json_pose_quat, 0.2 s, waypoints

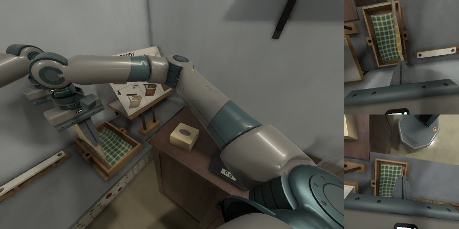R 522 40 177, 0 0 -100, -39 92 0, 2. L 716 121 177, 0 0 -100, -39 92 0, 2. Base. Camera 130 -45 533, 67 -41 -62, -53 -85 0
{"right": {"position": [0.522, 0.040, 0.177], "rotation": [0.002, -0.197, 0.980, 0.001], "gripper": 0.002}, "left": {"position": [0.716, 0.121, 0.177], "rotation": [0.000, 0.197, -0.980, 0.000], "gripper": 0.002}, "base": [0.000, 0.000, 0.000]}

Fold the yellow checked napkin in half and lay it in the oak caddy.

{"right": {"position": [0.522, 0.039, 0.171], "gripper": 0.000}, "left": {"position": [0.716, 0.121, 0.171], "gripper": 0.000}}
